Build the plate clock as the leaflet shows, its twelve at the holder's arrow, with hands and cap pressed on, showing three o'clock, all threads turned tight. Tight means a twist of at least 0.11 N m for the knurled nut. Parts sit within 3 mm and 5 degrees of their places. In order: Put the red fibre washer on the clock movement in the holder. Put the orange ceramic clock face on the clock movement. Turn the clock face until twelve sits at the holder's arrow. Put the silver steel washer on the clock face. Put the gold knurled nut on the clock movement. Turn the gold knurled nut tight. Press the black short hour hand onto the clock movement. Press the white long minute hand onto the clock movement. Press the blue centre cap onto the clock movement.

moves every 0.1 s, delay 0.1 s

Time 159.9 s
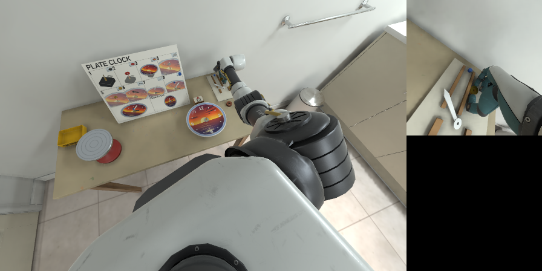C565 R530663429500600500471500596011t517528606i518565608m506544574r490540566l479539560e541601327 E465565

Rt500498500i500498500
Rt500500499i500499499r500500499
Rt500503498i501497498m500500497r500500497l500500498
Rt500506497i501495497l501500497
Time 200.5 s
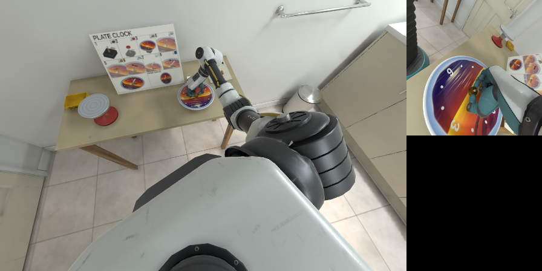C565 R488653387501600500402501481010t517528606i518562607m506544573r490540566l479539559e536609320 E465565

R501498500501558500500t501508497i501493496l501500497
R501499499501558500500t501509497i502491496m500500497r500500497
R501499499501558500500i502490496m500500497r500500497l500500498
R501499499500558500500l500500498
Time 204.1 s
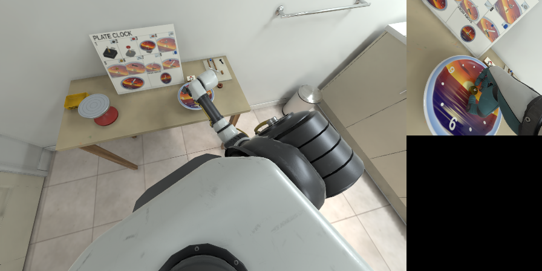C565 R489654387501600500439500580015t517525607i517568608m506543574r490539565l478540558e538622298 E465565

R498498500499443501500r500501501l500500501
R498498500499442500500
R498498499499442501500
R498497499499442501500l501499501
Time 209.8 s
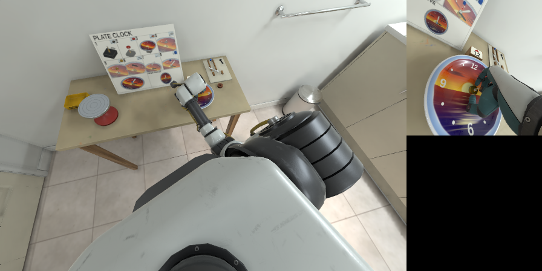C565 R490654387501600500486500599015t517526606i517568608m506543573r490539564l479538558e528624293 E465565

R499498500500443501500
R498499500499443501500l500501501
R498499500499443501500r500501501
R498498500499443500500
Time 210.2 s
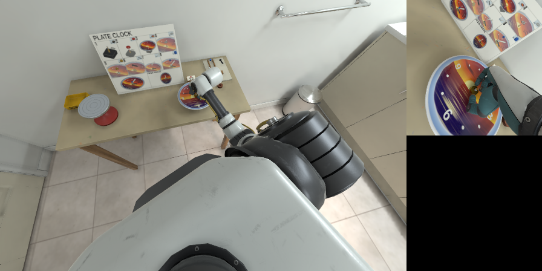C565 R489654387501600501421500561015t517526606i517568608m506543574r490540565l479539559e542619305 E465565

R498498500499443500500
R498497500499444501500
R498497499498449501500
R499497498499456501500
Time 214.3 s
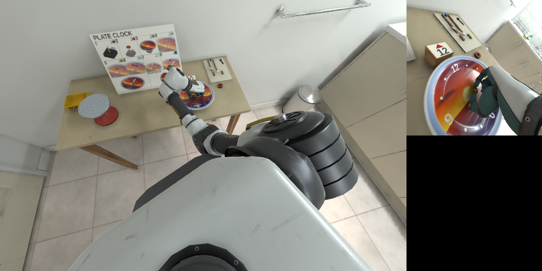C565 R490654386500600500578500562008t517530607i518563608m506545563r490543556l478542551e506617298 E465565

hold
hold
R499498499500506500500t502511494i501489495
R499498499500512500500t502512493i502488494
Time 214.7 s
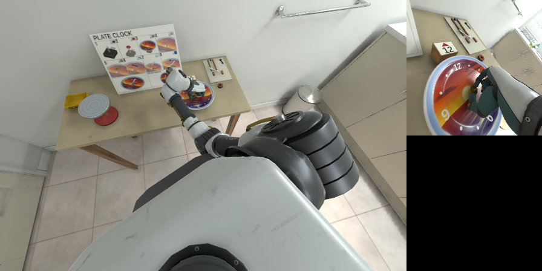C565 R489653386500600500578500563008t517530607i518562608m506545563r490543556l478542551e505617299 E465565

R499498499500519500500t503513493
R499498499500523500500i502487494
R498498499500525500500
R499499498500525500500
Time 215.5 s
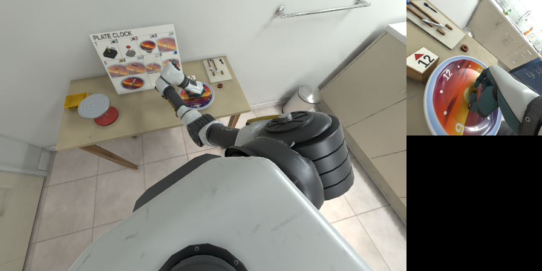C565 R489653386500600501598500518008t516531606i518563608m506545563r490543556l478542551e499608308 E465565

R499498499500509500500
R499499499500509500500
R499499499500508500500
R499498499500508500500
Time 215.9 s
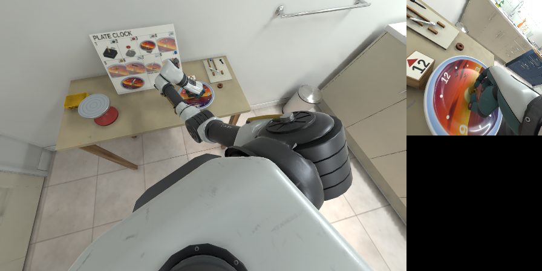C565 R489653386500600500600499506008t515531606i518563608m506545563r490543556l478542551e497606311 E465565

R499498498500507500500
R499499499500507500500
R499499499500507500500
R499499499500506501500
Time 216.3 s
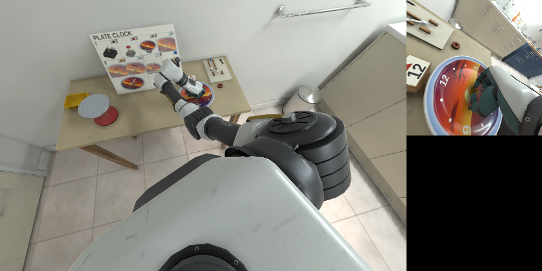C565 R489653386501600500600499497008t515531607i518563608m506545563r490543556l478542551e496603313 E465565

R499499499500504501500
hold
R499498499500501500500
hold
Rt507513493
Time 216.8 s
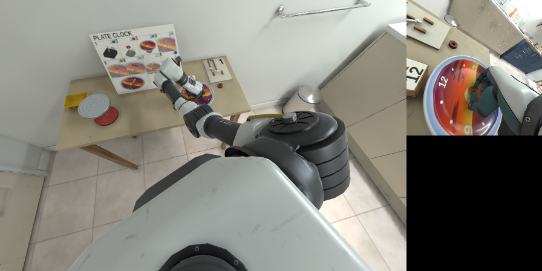C565 R489653386500600500600500494008t515531607i518563608m506545563r490543556l478542551e496603314 E465565

R499499499500498500500t504507497i501493497
R500499500500494500500t499500500i500499500
R500499500500488500500t500498500i500502500
R500499500500481500500t499495501i499504500
R500499499500471500500t500495500i500505500
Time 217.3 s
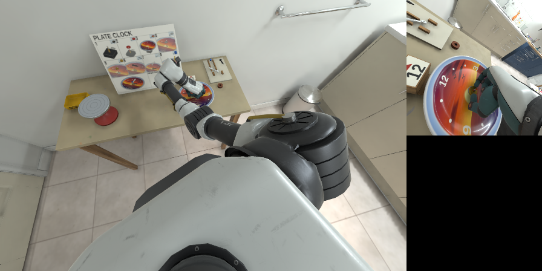C565 R489653386500600500600500504010t515530607i518564608m506545563r490543556l478542551e498606311 E465565

R500499499501459500500t500497500i500503500
R501498499501452500500t501499499i500502499m500499504r500499502l500499501
R501498499501449500500m500498507r500498506l501498505
R501498499500449500500t502500500m500499508r500499504l500499503
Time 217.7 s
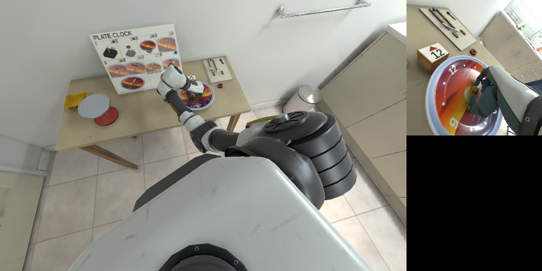C565 R489653386500600500583500556015t515526607i517568608m506544564r490543557l478542551e505617299 E465565

R501499500500448500500m500500506r500497504l501498506
R501498501500448500500m500500505r500498504
R500498500501448500500
R499498500501448500500l500500502
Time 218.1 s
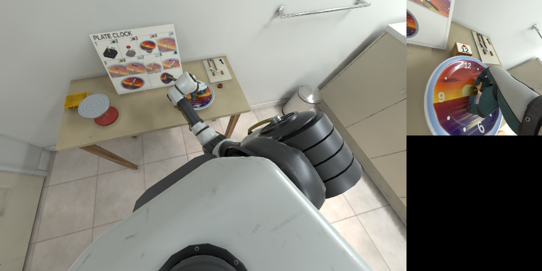C565 R489653387500600500526500597015t517525607i517568607m506543573r490539563l479539558e519623292 E465565

R499499499500449500500r500500502
R499499500500451500500l500500501
R499499500500456500500r500501501
R499498500500467500500r500501501
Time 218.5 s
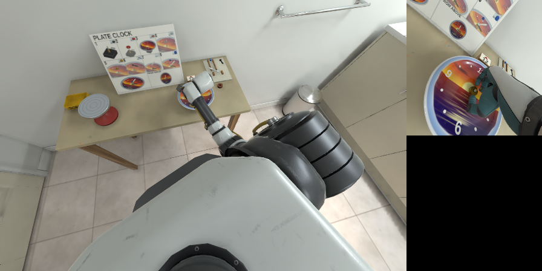C565 R489654387500600501459500591015t517525607i517568607m506543574r490539565l478539559e534623296 E465565

R499498499499483500500
hold
hold
hold
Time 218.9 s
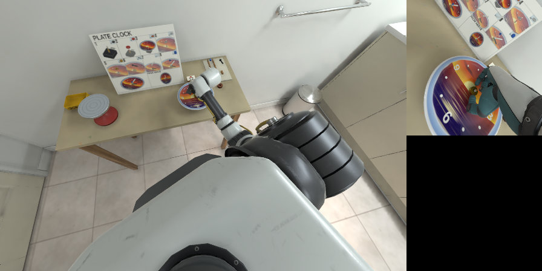C565 R489653387500600500440500580015t517525607i517568607m506543574r490540566l478539559e537622298 E465565

R501499500500501501500t501505500i501495501
R502500500500502501500
R502500500500502500500i500495500
R500499499500503500500t500498500i500495500
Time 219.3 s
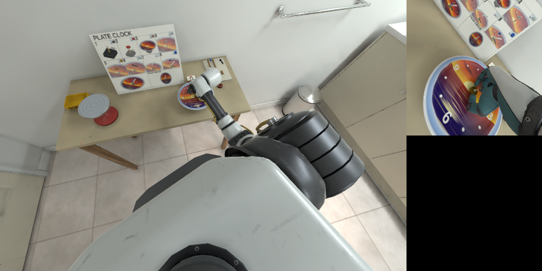C565 R489654387500600500442500581009t518529607i518564608m506543574r490540566l478539559e538622298 E465565

R499499499500503500500t500499499i500497499
R499499499500503500500t500505497i501493496m500500498r500500498l501500498
R500499498500503500500t501511495i502489493m500500497r500500497
R500498498500504500500t501512495i502489493m500500497l501500497
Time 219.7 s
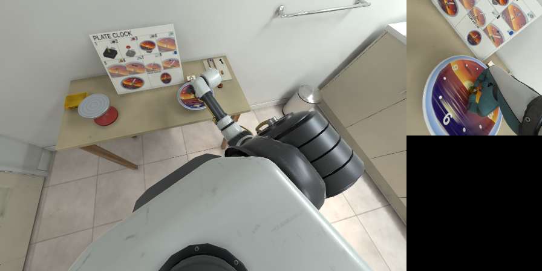C565 R489654387500600500445500583009t517529606i518562607m507543573r490540565l479539558e537622297 E465565

R500498498500506500500t501513495i502487494m500500497r500500497
R500498499500510500500m500500497r500500497l501500497
R500499499500517499500m500500497
R500499499500523499500i503486493m500500497r500500497l500500498
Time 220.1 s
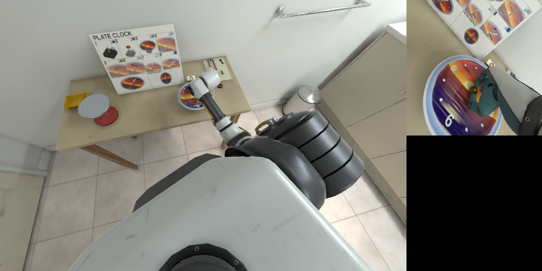C565 R489653387499600500454500589008t516530607i518562608m507543569r490540561l479539555e534623296 E465565

R500499498500526500500t503512494m500500497l500500498
R500499498501526500500
R499500498500527500500m500500497r500501498l500501498
R499500498500526499500
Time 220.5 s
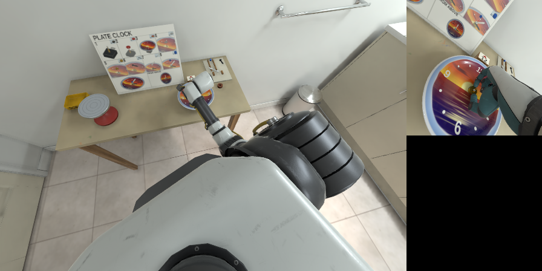C565 R490653387500600500486500599007t514530607i520562608m507543566r491540559l479539553e525624292 E465565

R499500498500520500500
R499500499500514500500t507512493m500501499r499501498l500501499
R498500499500510500500
R498500499500509499500
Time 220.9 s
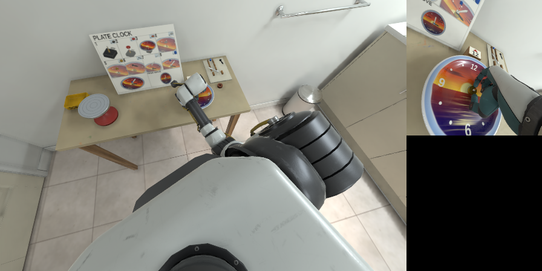C565 R490653387499600500511500599007t513531607i519562608m507544563r490541557l479541552e520624292 E465565

R497500499500509500500
R497500499500509500500t509512493m500501499r500502499l500501500
R497500499500509500500
R497500500500509500500
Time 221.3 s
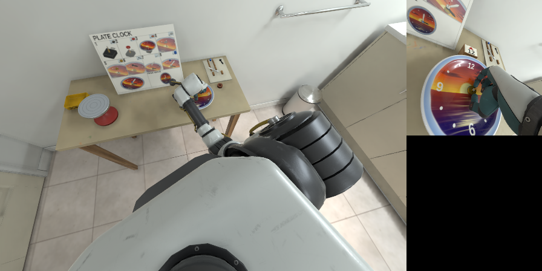C565 R490653387500600501523499597007t513531607i519561608m507545563r490542556l478541551e517623292 E465565

R496499500499509500500
R496499500499509500500
R496500500500509500500
R496500500500509501500
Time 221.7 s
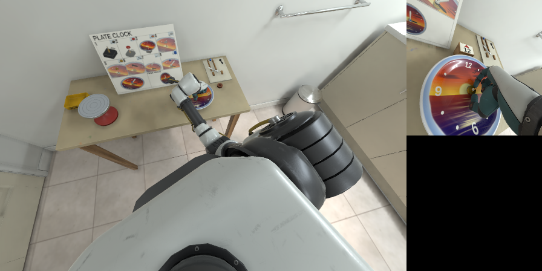C565 R490653387500600500535500594007t513531607i519561608m507545562r490543556l478542551e515622292 E465565

R495500500500509501500t510512493i501488494
R495500500500509500500
R495499501500508500500
R494499501500508500500
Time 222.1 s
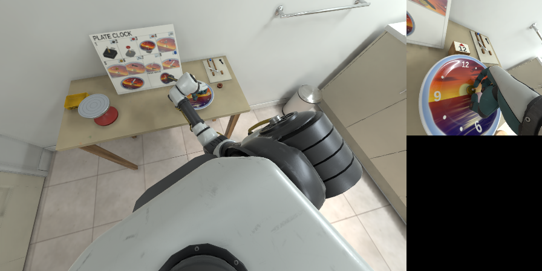C565 R490653386500600501546499589005t514532606i519561608m507545562r490543556l478542551e512622293 E465565

R494499502500509501500
R494499502500510501500
R494499502500515500500
R494499502500520500500
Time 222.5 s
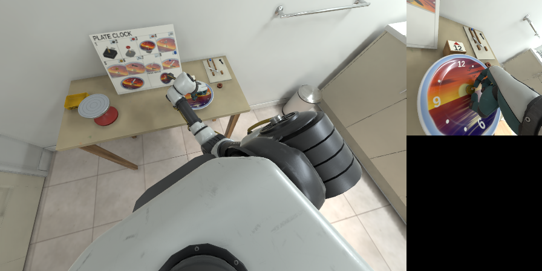C565 R490654386500600500557500582005t514533606i519560608m507545562r490543556l478542551e509620295 E465565

R493499503500519500500
R493499504500514501500t504509495
R493499505500510501500
R494499505500508501500t505511495i502487493
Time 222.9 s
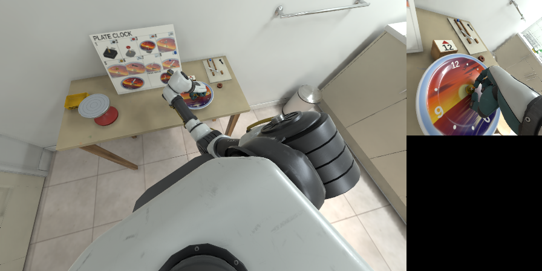C564 R490654386500600500575499567002t513534605i519559607m507545562r490543556l478542551e506618298 E465565

R494499504500508500500
R494499504500509500500
R494499504500515501500
R494499503500521501500
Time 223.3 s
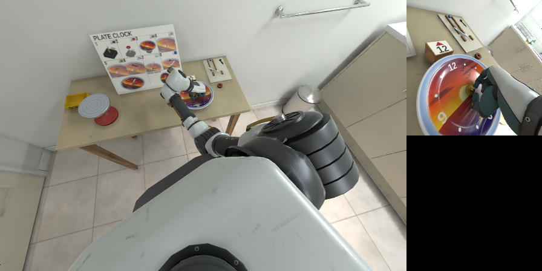C565 R490654386501600500583499556002t511535605i519558608m507545562r490543556l478542551e504616301 E465565

R494499503500525501500
R494499503500526500500
R494499503500526500500
R495499503499526500500
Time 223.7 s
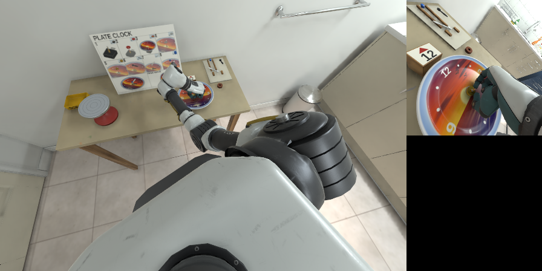C565 R490654386500600501597499526000t509537604i519557607m507545562r490543556l478542551e499610308 E465565

R495499504499524501500
R495498505500520501500t509509497i502487494
R496499504500512501500
hold
